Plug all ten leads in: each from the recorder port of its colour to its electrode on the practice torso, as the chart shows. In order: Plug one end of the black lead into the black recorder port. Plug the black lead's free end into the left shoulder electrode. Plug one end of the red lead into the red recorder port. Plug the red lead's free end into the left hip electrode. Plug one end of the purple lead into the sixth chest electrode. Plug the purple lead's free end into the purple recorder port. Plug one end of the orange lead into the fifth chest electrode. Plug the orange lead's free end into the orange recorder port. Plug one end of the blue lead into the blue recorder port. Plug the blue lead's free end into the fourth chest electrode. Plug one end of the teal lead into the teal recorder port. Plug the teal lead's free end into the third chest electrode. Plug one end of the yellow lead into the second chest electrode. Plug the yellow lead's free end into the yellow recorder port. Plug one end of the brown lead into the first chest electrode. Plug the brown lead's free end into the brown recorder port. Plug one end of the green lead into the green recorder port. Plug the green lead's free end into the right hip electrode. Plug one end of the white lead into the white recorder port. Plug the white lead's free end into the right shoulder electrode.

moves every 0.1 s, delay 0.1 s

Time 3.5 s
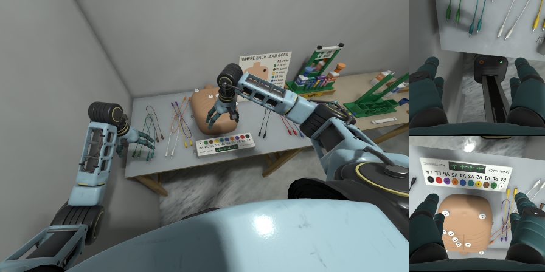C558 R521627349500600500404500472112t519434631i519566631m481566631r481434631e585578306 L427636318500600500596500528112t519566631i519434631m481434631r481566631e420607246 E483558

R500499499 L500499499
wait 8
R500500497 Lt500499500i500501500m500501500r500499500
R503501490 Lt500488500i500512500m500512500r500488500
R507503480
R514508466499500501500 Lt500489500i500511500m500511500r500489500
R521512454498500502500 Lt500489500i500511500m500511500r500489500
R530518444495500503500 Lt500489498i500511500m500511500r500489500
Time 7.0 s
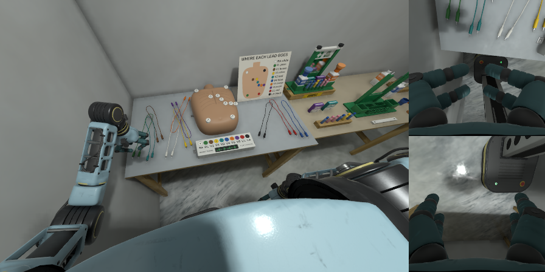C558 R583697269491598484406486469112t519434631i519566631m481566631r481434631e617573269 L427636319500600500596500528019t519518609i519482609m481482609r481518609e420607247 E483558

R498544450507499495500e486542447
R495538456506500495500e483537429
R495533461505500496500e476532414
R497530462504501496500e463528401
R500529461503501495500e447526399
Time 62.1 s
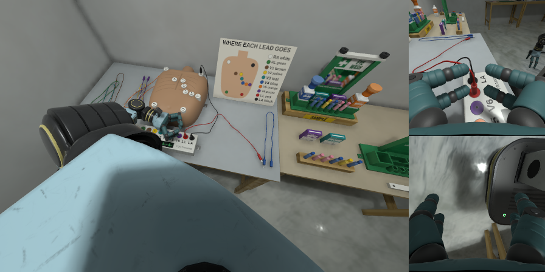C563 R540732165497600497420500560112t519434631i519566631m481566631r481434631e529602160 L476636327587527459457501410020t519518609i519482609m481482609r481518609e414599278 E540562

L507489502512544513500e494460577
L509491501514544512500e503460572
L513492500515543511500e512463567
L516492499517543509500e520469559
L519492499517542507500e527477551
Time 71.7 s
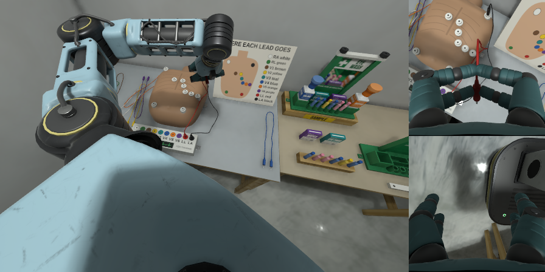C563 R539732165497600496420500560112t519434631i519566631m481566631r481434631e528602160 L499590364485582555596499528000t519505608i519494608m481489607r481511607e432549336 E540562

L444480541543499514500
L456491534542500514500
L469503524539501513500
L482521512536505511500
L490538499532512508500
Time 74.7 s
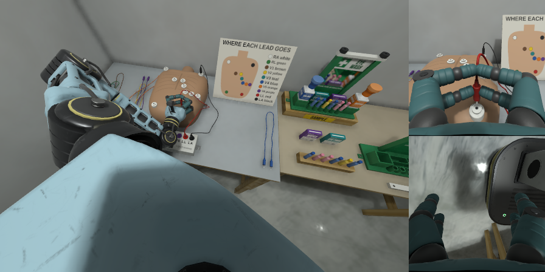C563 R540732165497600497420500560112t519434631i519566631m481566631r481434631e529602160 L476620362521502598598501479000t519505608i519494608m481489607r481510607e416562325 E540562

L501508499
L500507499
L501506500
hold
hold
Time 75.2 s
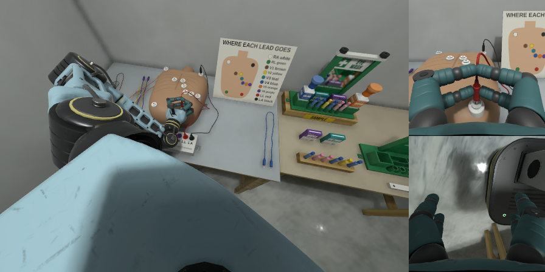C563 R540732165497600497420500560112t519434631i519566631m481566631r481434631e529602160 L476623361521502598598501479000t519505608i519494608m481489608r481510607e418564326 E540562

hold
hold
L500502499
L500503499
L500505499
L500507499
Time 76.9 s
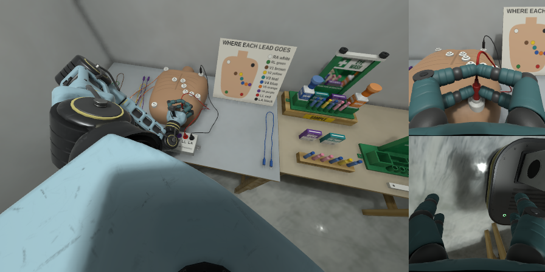C562 R540732166497600497420500560112t519434631i519566631m481566631r481434631e529602161 L476627362521502598598501479000t519505608i519494608m481489608r481510607e420566327 E540562

Lt500506499i500497498m500500498r500501499
L500499499t500513501i500489501m500494501r500507502
L499499495t500513502i500487502m500493502r500508502
L498498489t500512502i500490502m500493502r500508502
L497496484t500504501m500496501r500504501
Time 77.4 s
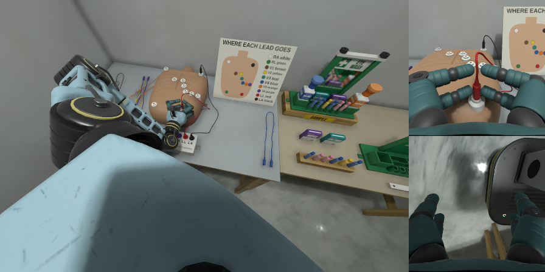C563 R540732165497600496420500560112t519434631i519566631m481566631r481434631e529602160 L476626361521503598598501479012t519515608i519487608m481485608r481515608e420566326 E540562

L497490483m500499500
L497475489503500499500t500498500
L496458499508500498500r500499500
L494447510519500496500
L492444517529500494500
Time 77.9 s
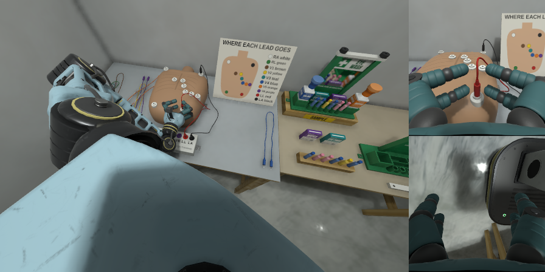C563 R540732165497600497420500560112t519434631i519566631m481566631r481434631e529602160 L474620356521500598598501479020t519518609i519482609m481482609r481519609e417564325 E540562

L491449522537500492500
L491458525539500492500
L490469527534501493500
L489478528523500495500
L488487529503500499500
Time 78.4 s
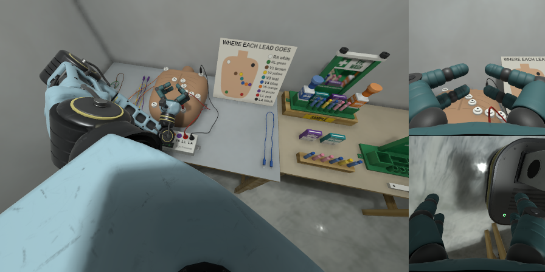C563 R540732165497600497420500560112t519434631i519566631m481566631r481434631e529602160 L471601364519459589598501479020t519518609i519482609m481482609r481518609e416562325 E540562

L487492529483500503500
L488496526469500506500
L489497521463500507500
L491499516465500507500
L494500511470501506500
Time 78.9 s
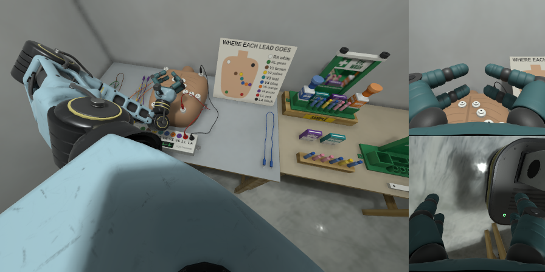C563 R540732165497600496420500560112t519434631i519566631m481566631r481434631e529602160 L466598376519474595598500480020t519518609i519482609m481482609r481518609e408553319 E540562

L497501507479501504500
L499501503487501502500
hold
L501501500
hold
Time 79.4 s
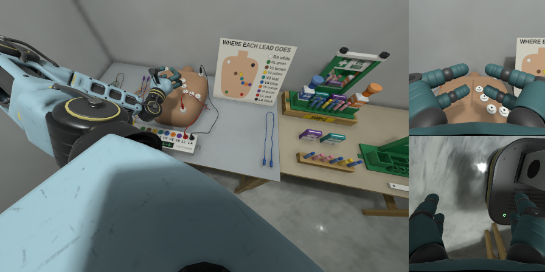C563 R540732165497600497420500560112t519434631i519566631m481566631r481434631e529602160 L464599379521502598598500479020t519518609i519482609m481482609r481518609e401544310 E540562

hold
hold
hold
B501505500
B502514500
B504526500
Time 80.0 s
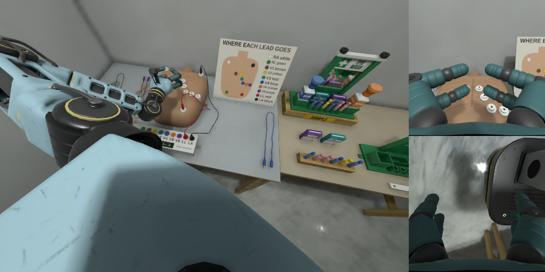C562 R539732166497600497420499560112t519434631i519566631m481566631r481434631e528602160 L464599379521502598598500479020t519518609i519482609m481482609r481518609e401544311 E540562

B505536500
B507544500
B508551499
B509557499
B509561500
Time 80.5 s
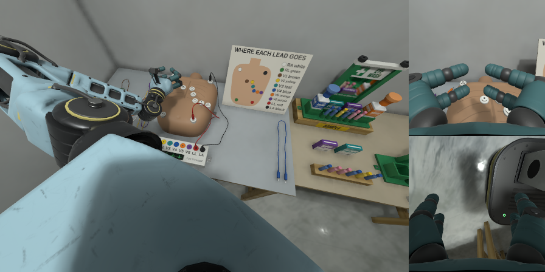C563 R539732165497600497420500560112t519434631i519566631m481566631r481434631e531602158 L464599379521502598598500479020t519518609i519482609m481482609r481518609e403544308 E540562

B509563500
B509564500
B509562499
B509558500
B509553500
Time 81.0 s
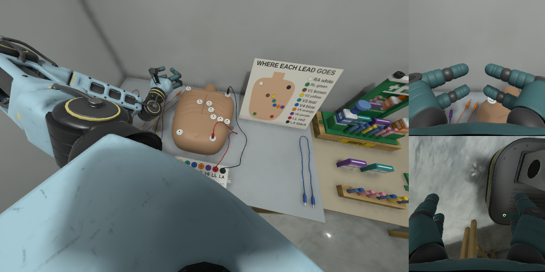C563 R540731165497600496420500560112t519434631i519566631m481566631r481434631e531602157 L464600379521503598598500479020t519518609i519482609m481482609r481518609e404544307 E540562

B507546500
B506538499
B504529500
B503518500
B501508500
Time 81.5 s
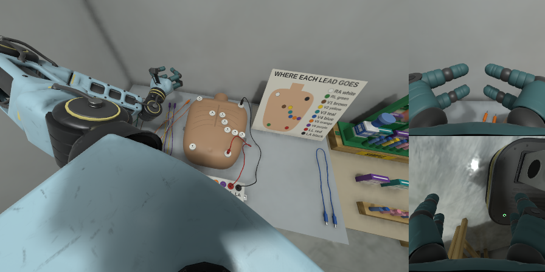C563 R540731164497600496420500560112t519434631i519566631m481566631r481434631e530602158 L465600378521503598598500479020t519518609i519482609m481482609r481518609e403544309 E540562

hold
hold
hold
hold
hold
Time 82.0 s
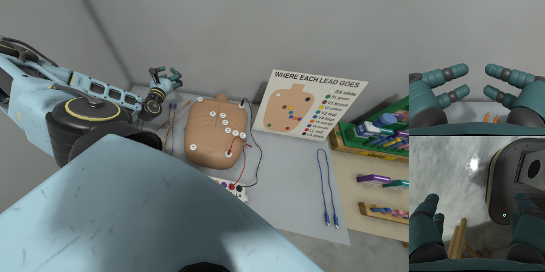C563 R539732165497600497420500560112t519434631i519566631m481566631r481434631e528602160 L464599379521502598598500479020t519518609i519482609m481482609r481518609e401544311 E540562

hold
hold
hold
L501499499500497500500t500504500i500496500m500496500r500505500
L500498500500492500500
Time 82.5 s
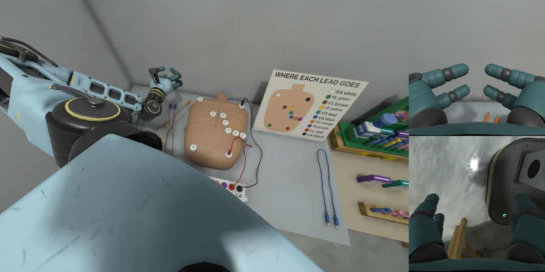C563 R540732165497600497420500560112t519434631i519566631m481566631r481434631e529602160 L464599379521502598598500479020t519518609i519482609m481482609r481518609e401544310 E540562

L500497501500483500500t500504500r500504500
L500497503499474500500
L498497507494467500500
L496496512488464499500
L495496513480465497500
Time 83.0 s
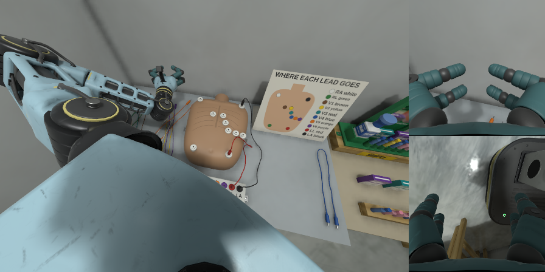C563 R540732165497600497420500560112t519434631i519566631m481566631r481434631e529602160 L463598381494505600600499506029t519522609i519478609m481478609r481522609e405549316 E540562

L495495512473468494500
L496495507471469490500
L498495503472468488500
L501496500476466486500
L502498498480465487500
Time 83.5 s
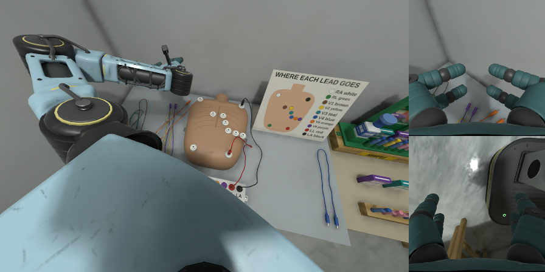C563 R540732165497600497420500560112t519434631i519566631m481566631r481434631e529602160 L459598384456538581588499548029t519522609i519478609m481478609r481522609e413552324 E540562

L503500497485467488500
L502502497489471490500
L502505497491472490500e524498516
L501507497492470490500e525490516
L501509497493466488500e525487515
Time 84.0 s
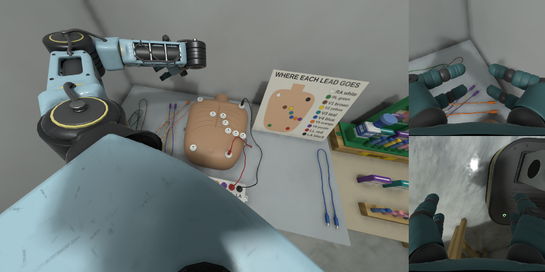C563 R540732165497600496420500560112t519434631i519566631m481566631r481434631e528602160 L459599383436559549561500579029t519522609i519478609m481478609r481522609e423553331 E540562

L500510497494462487500e526489514
L500513497496459486500e524494512
L500515497497458486500
L500517496498458486500
L499519496500458486500
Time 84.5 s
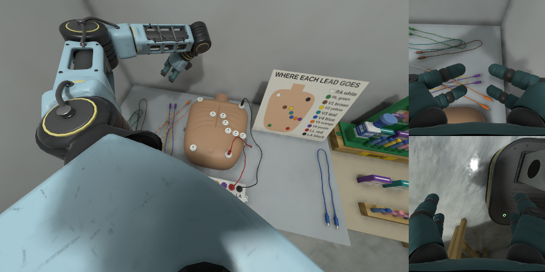C563 R539732165497600496420500560112t519434631i519566631m481566631r481434631e528602160 L459605381432572510513499599029t519522609i519478609m481478609r481522609e432550336 E540562

L499521496502458486500
L498522496503458486500
L498524497505458486500
L497525497506458487500
L498527497508458487500
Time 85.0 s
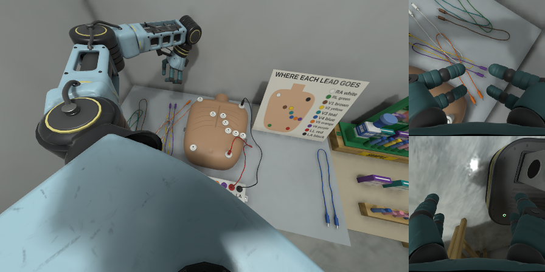C563 R539731165497600496420500560112t519434631i519566631m481566631r481434631e528602159 L459614379450584478458499591029t519522609i519478609m481478609r481522609e435553337 E540562

L497529497510458488500
L497532496511458488500
L497535496513459489500
L497539497515459490500
L498544497517460491500
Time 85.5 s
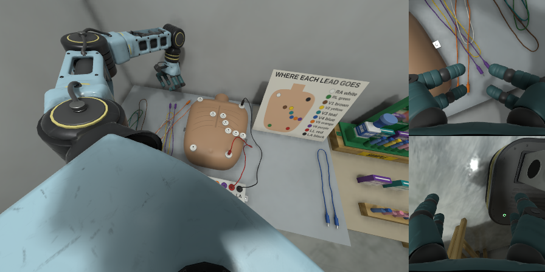C563 R540731165497600496420500560112t519434631i519566631m481566631r481434631e528602159 L458627378479593470416499555029t519522609i519478609m481478609r481522609e429555334 E540562

L498551497520462492500
L498556497521466493500
L498556496520474495500
L499552496517483496500
L500541497513491497500e498503499
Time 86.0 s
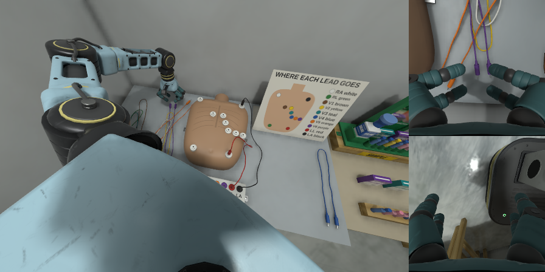C563 R540731165497600496420500560112t519434631i519566631m481566631r481434631e529602160 L458647378497599489401499512029t519522609i519478609m481478609r481522609e421557329 E540562

L501530498e501502500
L501517499505499499500
hold
hold
hold
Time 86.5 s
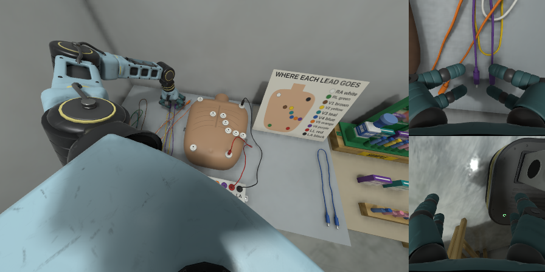C563 R540731165497600496420500560112t519434631i519566631m481566631r481434631e528601159 L458657378500600498400500506029t519522609i519478609m481478609r481522609e420558329 E540562

hold
L501500498494500501500t500495500i500505500m500505500r500495500
L501502498488499501500
L502506497482498501500t500499500i500501500m500501500r500499500
L503510497481497501500t500498498i500504498m500504498r500497498
L503514498482498501500t500499500i500501500m500501500r500499500
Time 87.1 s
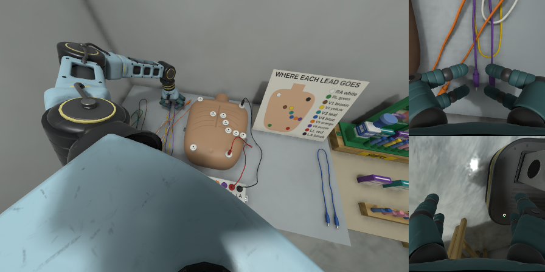C563 R540731165497600497420500560112t519434631i519566631m481566631r481434631e528601160 L458657378499599489400500505021t519518609i519481609m481481609r481519609e424560331 E540562

L502515498486498500500t500497499i500504499m500504499r500496499
L502515498491499500500t500496498i500506497m500506497r500494497
L501513498t500495497i500507496m500507496r500492496
L501510499t500501501i500499501m500498501r500501501
L500507499
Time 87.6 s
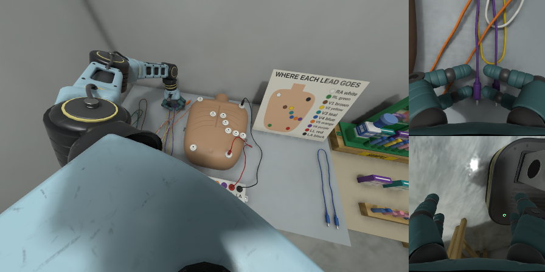C563 R540731165497600496420500560112t519434631i519566631m481566631r481434631e528601159 L458663376499596471400500503012t519515607i519487606m481487607r481513606e434567334 E540562

Li500495503m500495503
Lr500504503
Lr500504503
Lt500495500i500505500m500504501r500498502
Li500505500r500497502
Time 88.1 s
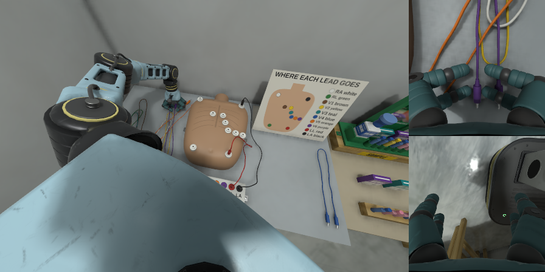C563 R539731165497600497420500560112t519434631i519566631m481566631r481434631e528602160 L458664377499596471400500503018t519517609i519483609m481484608r481515607e435568335 E540562

Lt500495500
Lt500495500i500505500m500504501r500497501
Lt500495500i500505500m500499501r500502502
Lt500495500
Lt500495500i500505500
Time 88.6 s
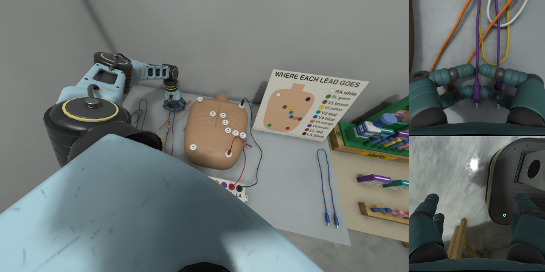C563 R539731165497600497420500560112t519434631i519566631m481566631r481434631e528602160 L459664377499596472400500503004t519510609i519490609m481488609r481512608e435568335 E540562

Lt500496500i500505500
L499502500t500500499i500501499m500502499r500499500
L500499503
L500496507
L500496510t500498499i500502498m500503499r500498500
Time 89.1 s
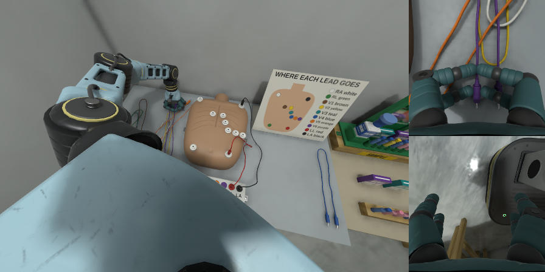C563 R539731165497600497420500560112t519434631i519566631m481566631r481434631e528602160 L458664377499596472400499503000t519507609i519493609m481488608r481513607e435568335 E540562

L501497512t500496498i500505497m500506498r500495498
L501499511t500495497i500507495m500508496r500492496
L501500509t500497498i500505497m500506497r500494497
Lt500501499i500501498m500502498r500497498
Lt500508501i500493500m500497500r500502500
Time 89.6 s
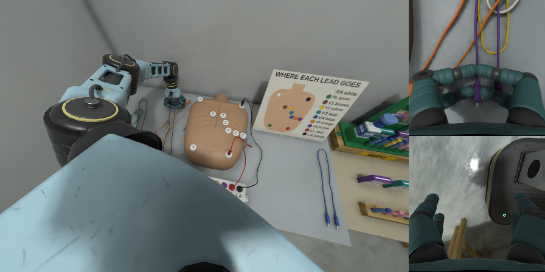C563 R540731165497600496420500560112t519434631i519566631m481566631r481434631e528601159 L459664381499596471400500503000t519505608i519494608m481489608r481512608e440570335 E540562

Lt500512501i500488501m500493501r500506501
Lt500511501r500506501
Lm500494500r500505501
Lt500502500m500497500
Lm500499500
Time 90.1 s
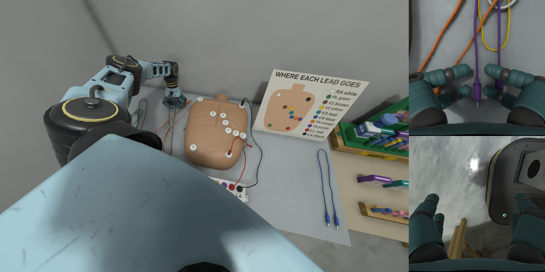C563 R540731165497600496420500560112t519434631i519566631m481566631r481434631e528601159 L459664382499596471400500503019t519518609i519483609m481483609r481517609e442571335 E540562

hold
L500496499502500500500
L500492500504500500500
L500489500510500500500
L500488500516500500500
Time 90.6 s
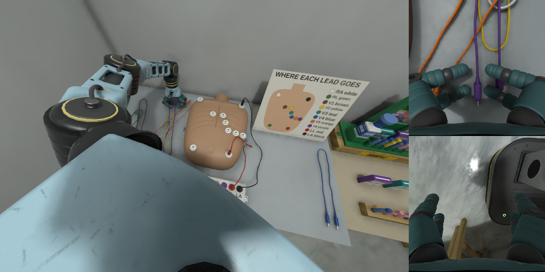C563 R540731165497600496420500560112t519434631i519566631m481566631r481434631e528601159 L459663382499596472400500503020t519518609i519482609m481482609r481518609e440570335 E540562

L500488499520500499500
L501490499521500499500
L502492499516500498500
L502495499
hold
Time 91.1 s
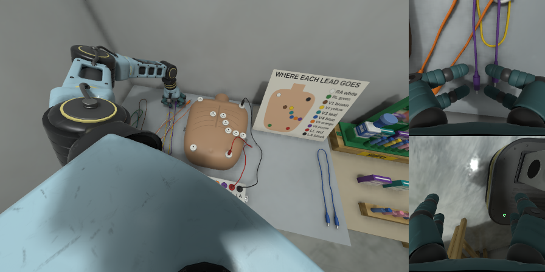C563 R540731165497600496420500560112t519434631i519566631m481566631r481434631e528602160 L459660383499600495400499503020t519518609i519482609m481482609r481518609e426562332 E540562

hold
hold
hold
L500502498500499500500t500501500i500499500m500499500
L500506498500498501500
L500510497500497501500
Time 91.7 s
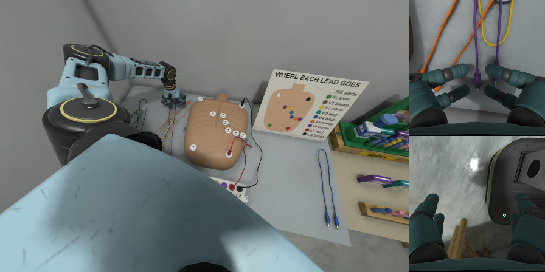C563 R540731165497600496420500560112t519434631i519566631m481566631r481434631e528601159 L459659383500600498400500503020t519518609i519482609m481482609r481518609e424561331 E540562

L500512497
L500513498500498500500
L500513498
L500512499
L500511499
